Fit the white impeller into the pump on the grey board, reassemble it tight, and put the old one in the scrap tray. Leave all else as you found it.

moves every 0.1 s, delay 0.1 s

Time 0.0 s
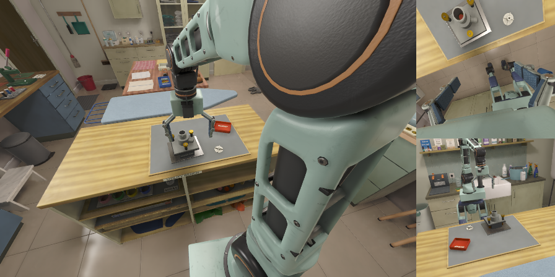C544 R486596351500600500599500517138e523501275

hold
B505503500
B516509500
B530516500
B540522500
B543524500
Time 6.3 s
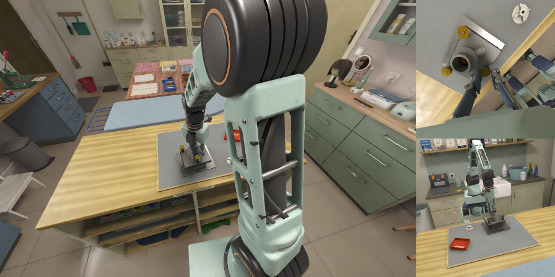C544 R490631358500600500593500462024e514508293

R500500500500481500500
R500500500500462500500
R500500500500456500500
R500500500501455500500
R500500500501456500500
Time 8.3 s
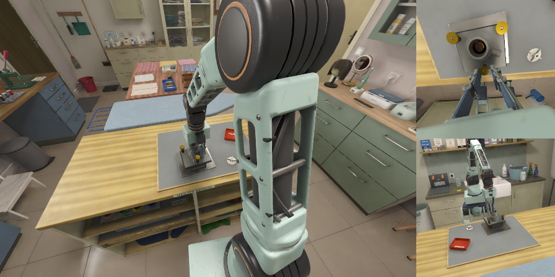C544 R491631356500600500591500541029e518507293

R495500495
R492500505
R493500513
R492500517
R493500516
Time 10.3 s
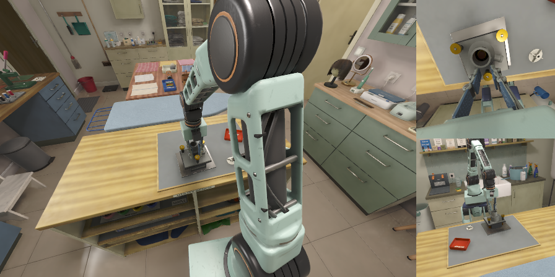C544 R489631361500600499593500536029e516509296

R508500488
R507500484
R507500484
R502500488
R495500494
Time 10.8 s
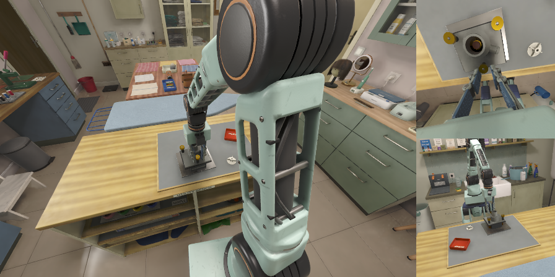C544 R491631354500600500593500536029e518506291

R491499505
R493500513
R492500517
R492500516
R498500512
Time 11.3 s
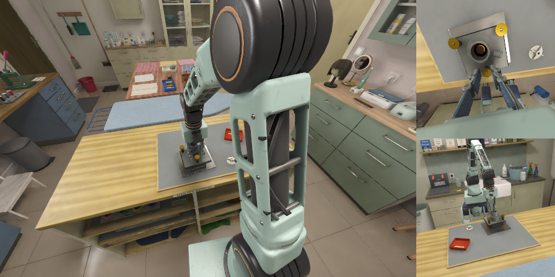C544 R489631359501600499593500536029e516508295

R504499506
R508499496
R508500487
R508500483
R507500484
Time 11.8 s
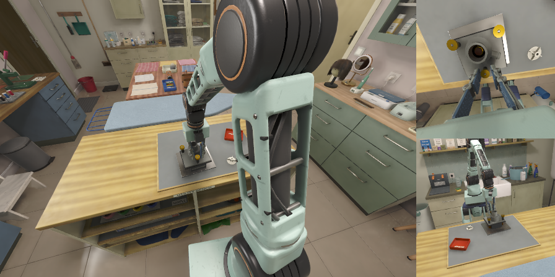C544 R491631357500600500593500536029e518507293

R501500489
R496500495
R492500504
R492500512
R492500517
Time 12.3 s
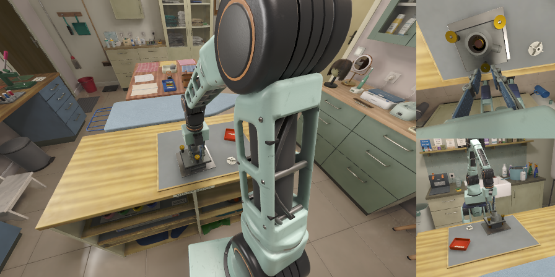C544 R490631355500600500593500536029e518506292

R492500516
R498500511
R504500505
R507500496
R507500488
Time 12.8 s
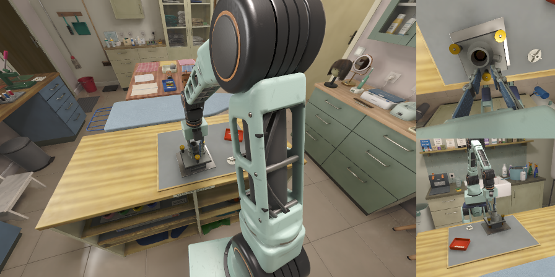C544 R490631360500600500593500536029e517508296

R507500484
R507500484
R501500489
R496500494
R492499504
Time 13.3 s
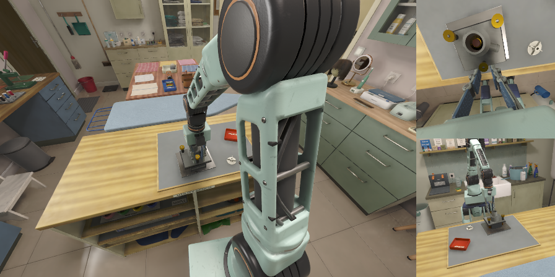C544 R491631354500600500593500536029e519506291

R492500513
R492500518
R492500516
R494500510
hold
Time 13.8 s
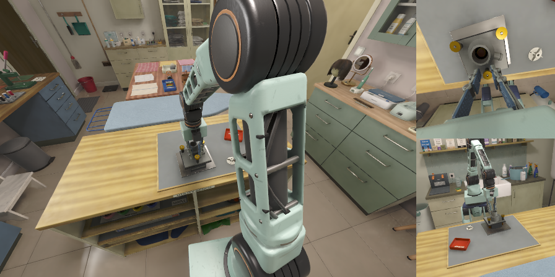C544 R488631361501600499593500536029e516509296

hold
hold
R502500501
R506499501
R508499495
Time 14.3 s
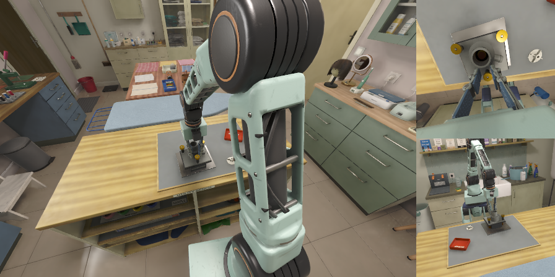C544 R489630361500600500593500536029e517508296

R508500488
R508500484
R507500484
R502500488
R495500494
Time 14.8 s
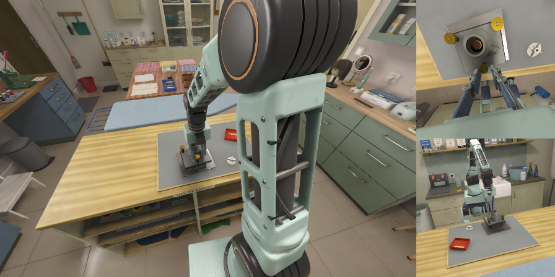C544 R491630355500600500593500536029e519506292

R492500505
R493500513
R492500517
R493500516
R499500512
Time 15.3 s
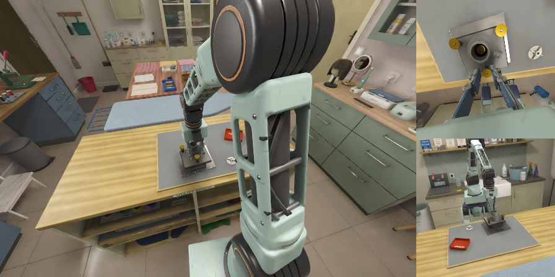C544 R488630359501600499593500536029e517508294

R504500505
R508500495
R508500487
R508500484
R507500485
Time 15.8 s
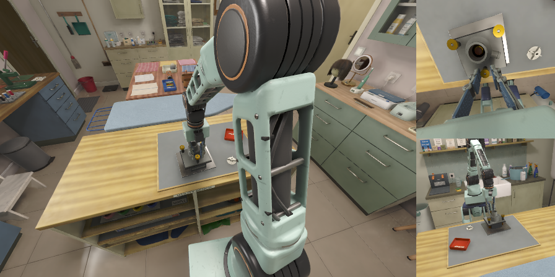C544 R491630357499600500593501536029e518507293

R502500489
R496500494
R492499504
R493500511
R497500511
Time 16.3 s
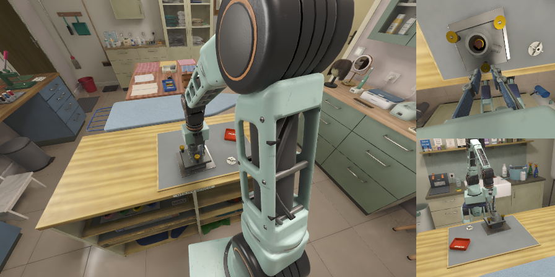C544 R490630356500600500593500536029e518507293

R500500506
hold
hold
hold
R500500500500500500490
hold
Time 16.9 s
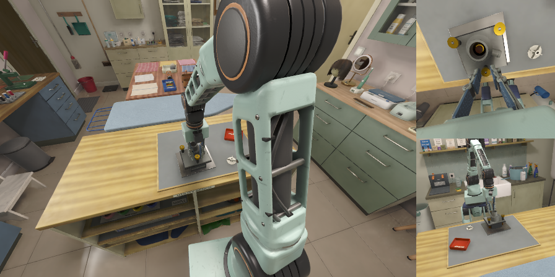C544 R490630358500600500593500536028e518507294

hold
hold
hold
R500500500500500500494
R500500500500495500500
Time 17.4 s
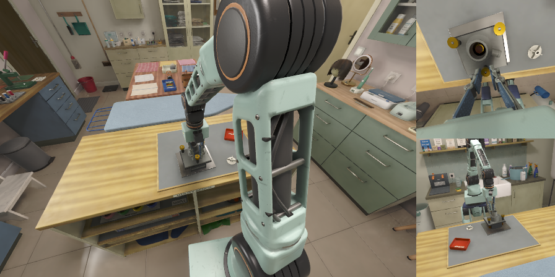C544 R490630358500600500593500536023e518507294

R500500500501486500500
R500499500501475500500
R500499500500465500500
R500498500500464500500
R500498500501468500500
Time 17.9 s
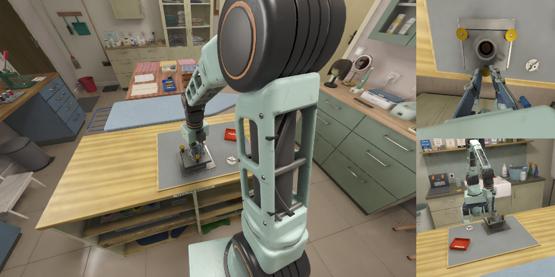C544 R490630358500600500570500571023e520507294

R500498500501477500500
R500499500500490500500
hold
hold
R500500500500500500500
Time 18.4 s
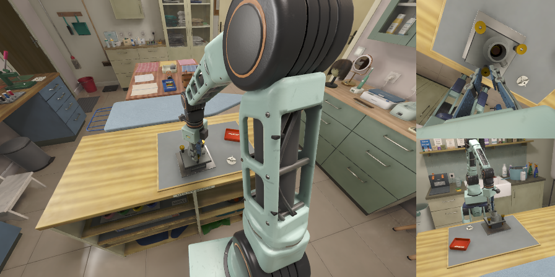C544 R490629358500600500549500587023e520507294

hold
R500497500
R500493500
R500485500500502500500
R500477500500504500500
R494473499500507500500
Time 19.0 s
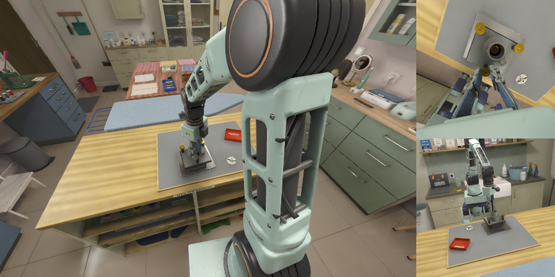C544 R490625358500600500550500586023e521506292

R484474497500509500500
R474481497500510500500
R468492496499510500500
R462503495499511500500
R455510494500512500500
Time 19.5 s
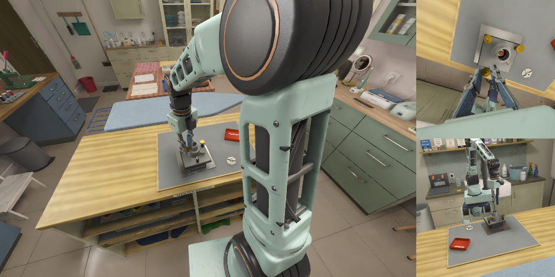C544 R478615356500600500565500576023e519505289

R454519493500514500500
R458530494500515501500
R467540496500515501500e473515516
R478546497500514501500
R487546498501513501500
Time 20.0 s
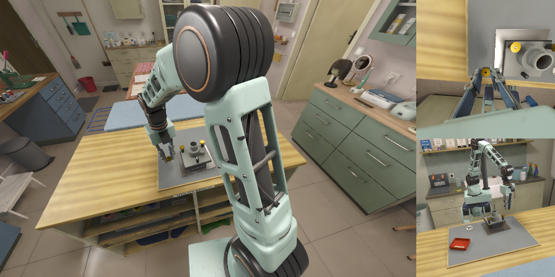C544 R456630353501600499583500556023e506512297

R496542500501512501500
R500535500500508500500
R500529500500504500500
R500521500
R501513500
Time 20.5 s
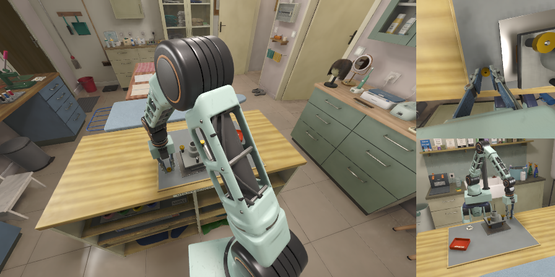C544 R454650352501600500590500543023e497519305

R501507500
R500505500
R500503500
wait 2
R500500500
hold
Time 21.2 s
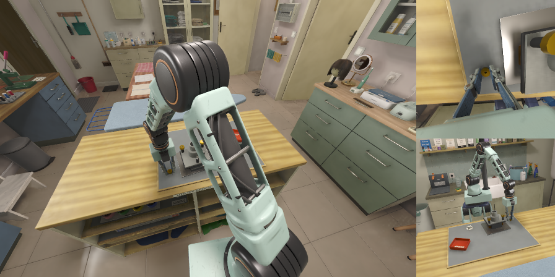C544 R454653353500600500590500543023e496521307

hold
hold
R500500500500500500511
hold
hold
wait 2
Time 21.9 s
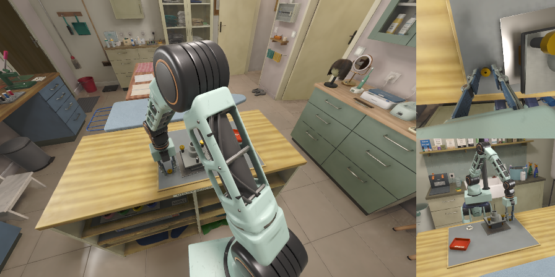C544 R454653353500600500590500543034e496521307

hold
R500496500
R500490500
R500480500500502500500
R501470500500504500500
R503459500500508500500
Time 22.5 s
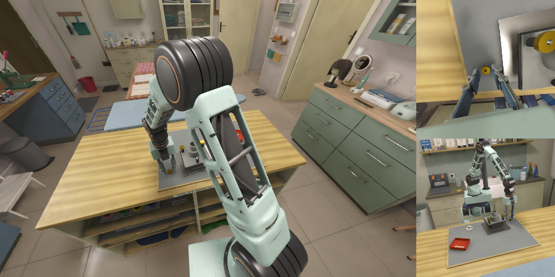C544 R454647352500600500591500541034e499517303

R507453501500512500500
R516452502500515500500
R525456503499515500492
R536465505499515500500
R542475506500515500500
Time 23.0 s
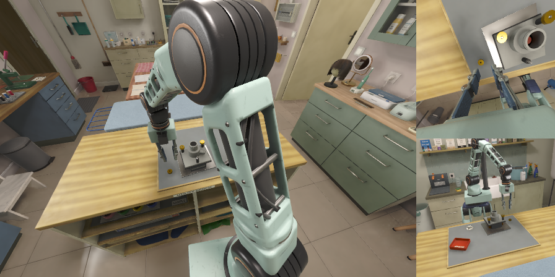C544 R461625353500600500598500521034e507510294

R543486506500513500500
R540493505499512499500
R536500505499511499500
R532506505500509499500
R524515503500508499500
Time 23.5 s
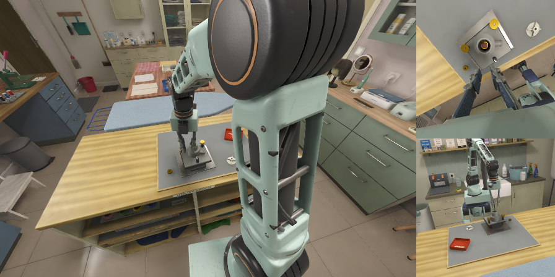C544 R483617356499600500600501497026e517505287

R514521502500508500500
R505519501500506500500
R501512501500503499500
R500505500
R500501500500501500500
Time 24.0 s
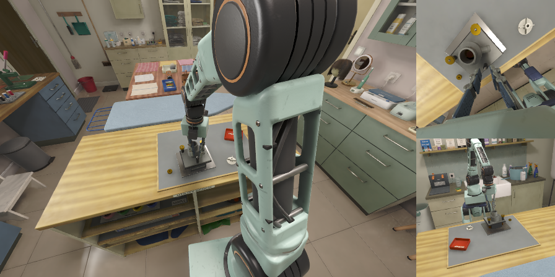C544 R490626358500600500599500485026e516506291

hold
hold
R500506500
R500512500
R500517500
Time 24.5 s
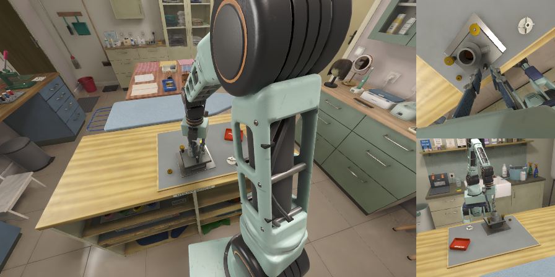C544 R490627358500600500599500484026e516506291

R500519500
R500517500
R500511500
R500505500
hold
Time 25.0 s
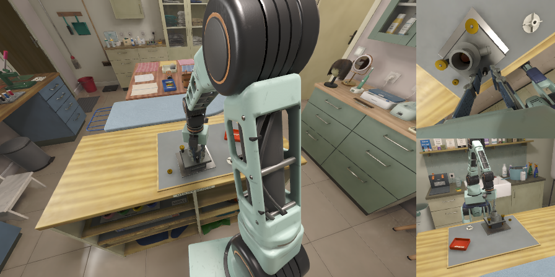C544 R490636357500600500599500484026e514509295

R500500500
R500500500501500500482
hold
hold
hold
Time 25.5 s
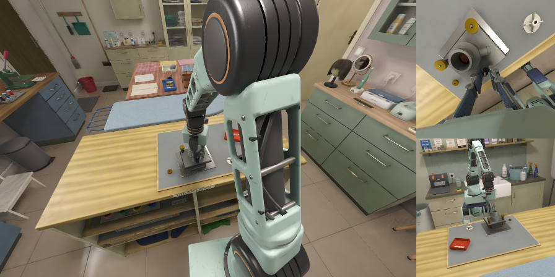C544 R490636358500600501599500484014e514508295

hold
hold
R500500500500500500495
hold
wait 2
R500495500
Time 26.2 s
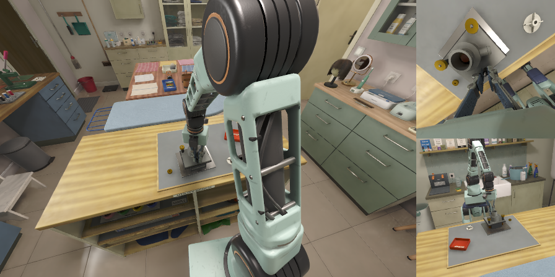C544 R490636358500600501599500484013e514508295

R500490500
R500485500
R500482500499500500500
R500480500
R500479500
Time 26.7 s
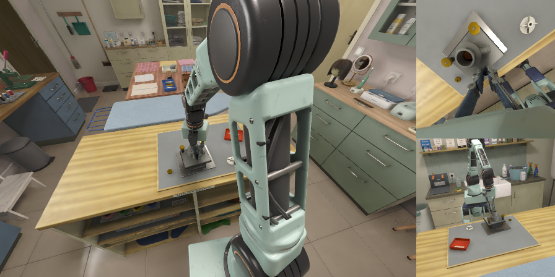C544 R490628358500600500599500484013e516507292

R501475501500503500500
R504471503500507500500
R512475509500508500500
R520482516500509500500
R529491523499510500500
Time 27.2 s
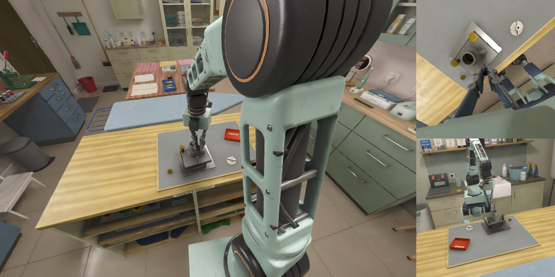C544 R493615360500600500597500474013e519505287

R534498528499511499500
R538502531500512499500
R540504532501513500500
R541509532501513500500
R539517531501512500500
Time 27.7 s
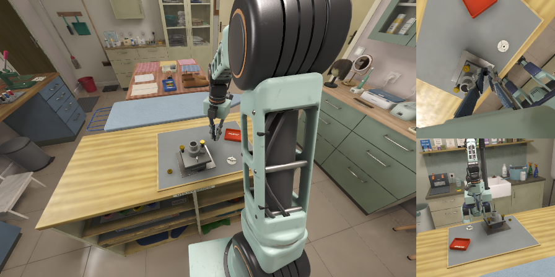C544 R515616378500600499587500451013e521509299

R533528527501512500500
R527537522501513499500
R518544515501513499500
R510546508501512500500
R505543503501510500500
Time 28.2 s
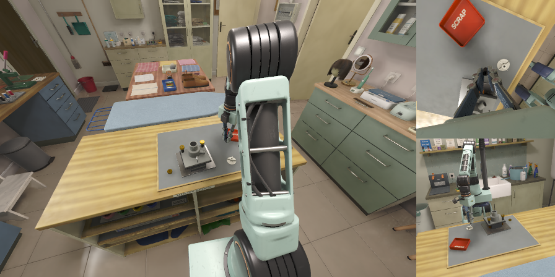C544 R528633388500600499575500434013e521517312

R501537501501508500500
R500529500
R499522500500501500500
R499515499
R500510499
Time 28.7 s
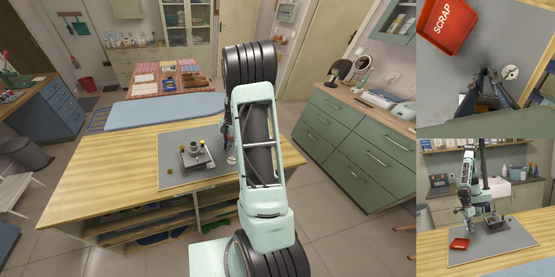C544 R528651389500600500568500427013e520524322

R500505500
R500504500
hold
hold
R500501501
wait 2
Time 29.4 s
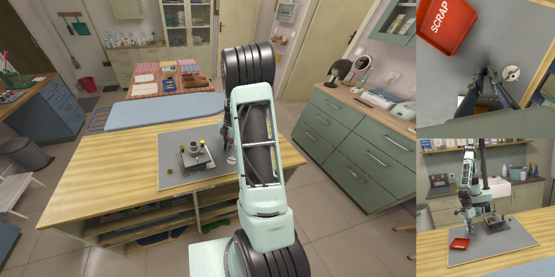C544 R528651389500600500568500427013e520525322

hold
R500500500
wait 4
R500500500500500500513
hold
hold
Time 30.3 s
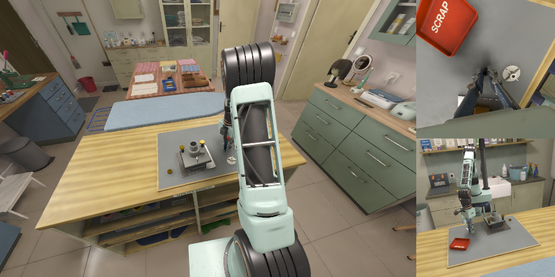C544 R528651389500600500568500427022e520525322

hold
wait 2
R500497500
R500492499500501500500
R499481499500504500500
R498471499500508500500
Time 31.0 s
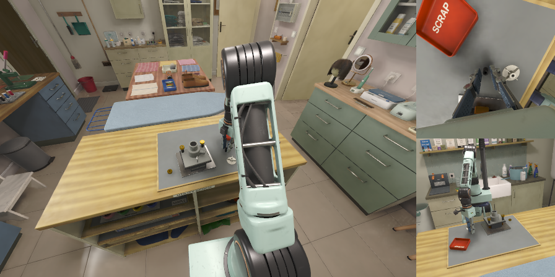C544 R528650389500600500568500427026e520524321

R494464499500513500500
R488461498500517500500
R479465497499517500500
R473470496499518500509
R467478495499518500500
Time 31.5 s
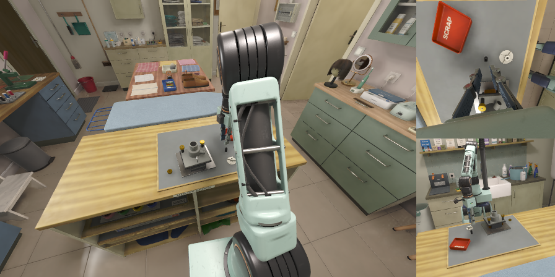C544 R521630387500600500545500411026e516516310

R463484494500517500500
R460490494500518500500
R461496493500517500500
R466501494500515500500
R472505496499513500500
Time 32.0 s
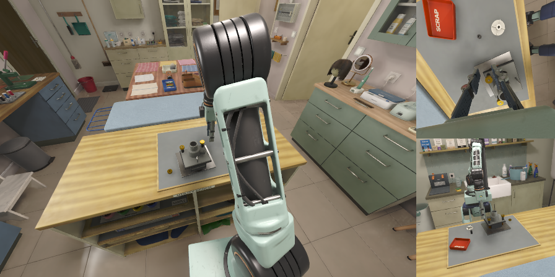C544 R503623384500600500516500401035e509515305

R482507498499509500500
R491508499500505500500
hold
hold
R500500500500500501500
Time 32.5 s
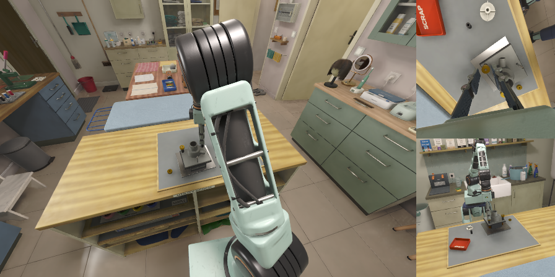C544 R495626383501600500502500400035e504516305

hold
hold
R500503499
R501506499
R501509499
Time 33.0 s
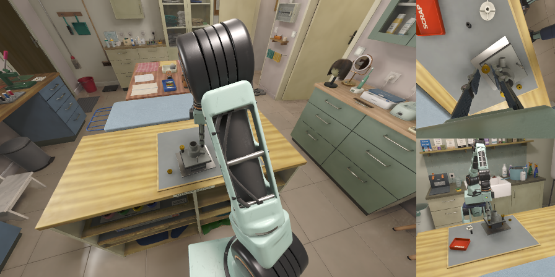C544 R495627383500600500502500400035e504516305

R500511500500500500494
R500509500
R500506500
R500503500
hold
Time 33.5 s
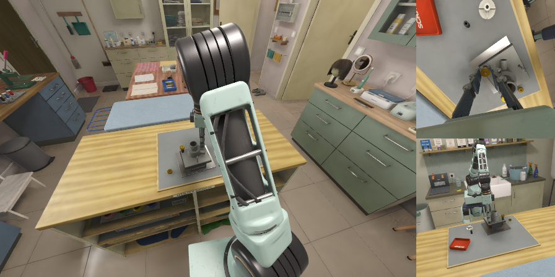C544 R495631383500600500502500400029e504518307

hold
R500500500500500500486
hold
hold
hold
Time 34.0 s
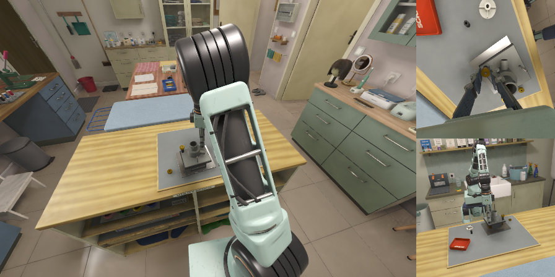C544 R495632383500600500502500400023e504518307

hold
hold
R500500499500499500490
R500500499500495500500
R500500499500492500500
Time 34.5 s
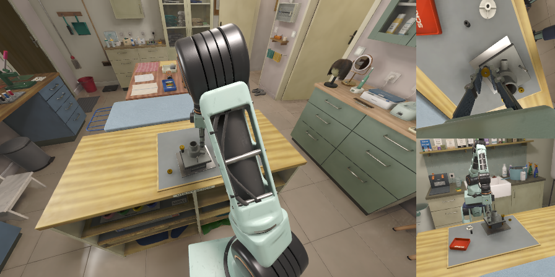C544 R495632383500600500505500400022e504518307

R500500499500494500500
R500500499500497500500
hold
hold
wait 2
R500500499500481500500
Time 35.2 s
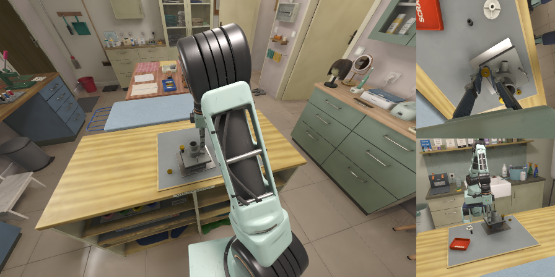C544 R495632383500600500510500400022e504518307

R500500499500462500500
R500500499500455500500
R500500499500454500500
R500500499500455500500
R500500499501457500500
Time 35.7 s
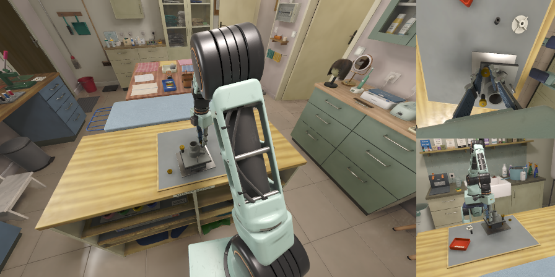C544 R495632383500600500571500430022e508517309

R500500499501473500500
R500500499500490500500
hold
hold
R500500499500500500510
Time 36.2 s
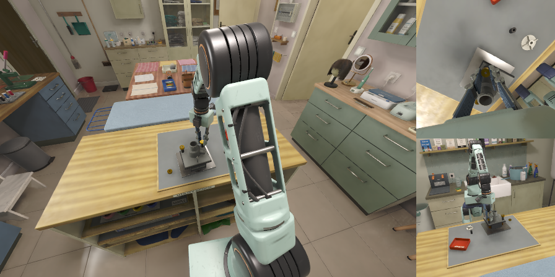C544 R495632383500600500590500456022e511517309

R500500499500500500507
hold
R500499500
R501499500500501500500
R502500499500508500500
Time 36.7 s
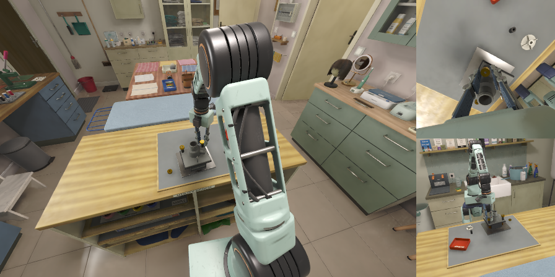C544 R495631383500600500590500456029e511517309

R502500497500515500500
R497500493500517500500
R492500489500515500500
R491500493500509500500
R493500502
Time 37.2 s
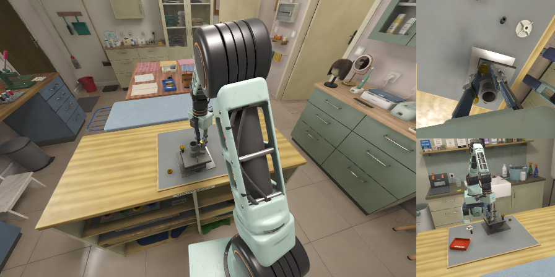C544 R493632380500600500576501435029e509516307

R501500509
R507500512
R511500515500500500500
R512500514
R510500506
